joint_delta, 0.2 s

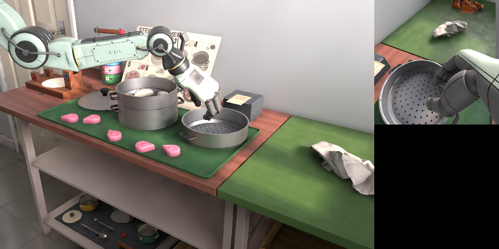R joints 63 39 60 5 -64 44, 477 -649 133, 48 15 -86, -9 -97 -22, 28, tips 20 33 148, 27 80 150, 5 80 150, -16 80 146. Torso joints 763. Camera -498 -1016 558, 83 36 -43, 40 -92 1

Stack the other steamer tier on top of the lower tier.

R504488504480532587501t500500500i500500500m500500500r500500500
